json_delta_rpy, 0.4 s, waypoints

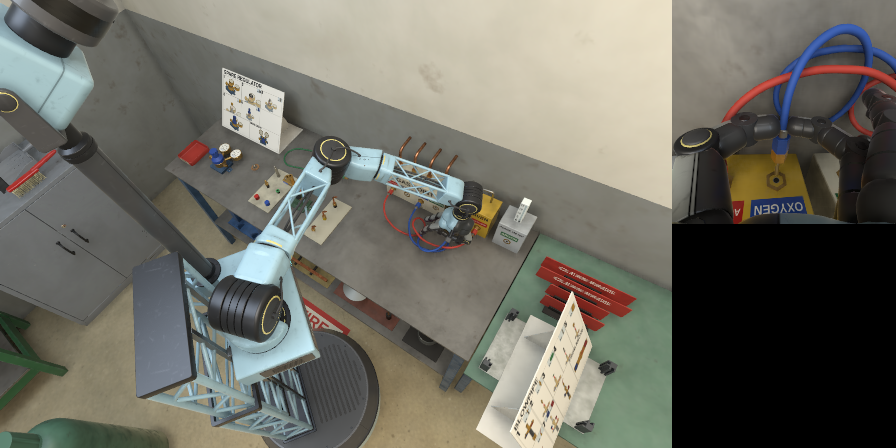R 745 211 39, -10 10 -99, -61 78 14, 4, tips 0 -15 156, 30 95 176, 0 12 159, -30 105 172. Base. Camera 278 -404 1344, 6 55 -84, 94 -32 -15

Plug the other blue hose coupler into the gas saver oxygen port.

{"arm": {"position": {"x": 8.6, "y": 5.1, "z": 0.3}, "rotation": {"roll": 0.1, "pitch": -0.1, "yaw": 1.0}, "grip": 0.00, "thumb": {"thumb_x": 0.0, "thumb_y": 18.6, "thumb_z": -11.9}, "index": {"index_x": 0.0, "index_y": 0.5, "index_z": -0.6}, "middle": {"middle_x": 0.0, "middle_y": -31.1, "middle_z": -22.9}, "ring": {"ring_x": 0.0, "ring_y": 3.0, "ring_z": -2.0}}, "base": {"forward": -0.1, "left": 0.0, "turn_left": 0.0}}
